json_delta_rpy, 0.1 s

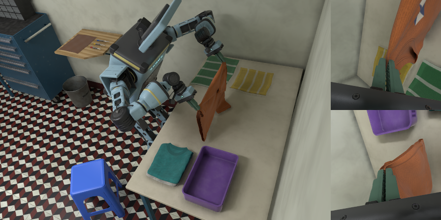R 526 -232 1089, 62 2 -78, -78 -2 -62, 3. L 512 204 1087, 62 2 -79, -79 -3 -62, 4. Base. Camera 980 -1148 2118, -41 58 -70, 88 46 -13

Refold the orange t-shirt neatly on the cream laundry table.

{"right": {"position": {"x": -11.2, "y": -0.2, "z": -8.1}, "rotation": {"roll": -0.1, "pitch": 2.2, "yaw": 0.0}, "grip": 0.05}, "left": {"position": {"x": -11.7, "y": 0.1, "z": -8.2}, "rotation": {"roll": -0.1, "pitch": 2.2, "yaw": 0.0}, "grip": 0.05}}
